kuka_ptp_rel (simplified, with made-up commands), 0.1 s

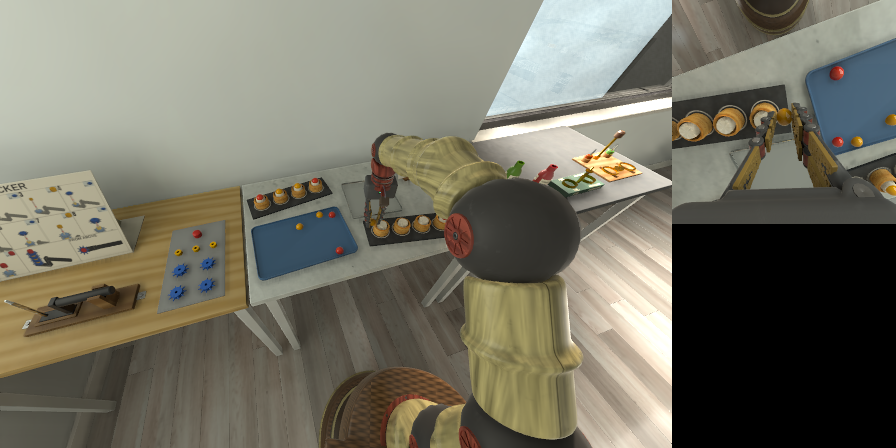R joints -13 5 35 76 1 63 4, 601 141 112, 0 1 -100, -16 99 1, 25. Torso joints 97. Base. Camera 53 203 725, 64 8 -77, 13 -99 0

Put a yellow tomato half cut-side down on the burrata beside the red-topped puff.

PTP_REL {A1 2.17, A2 0.97, A3 -0.42, A4 -0.89, A5 -0.01, A6 0.46, A7 -1.53}
GRIP(23.7)
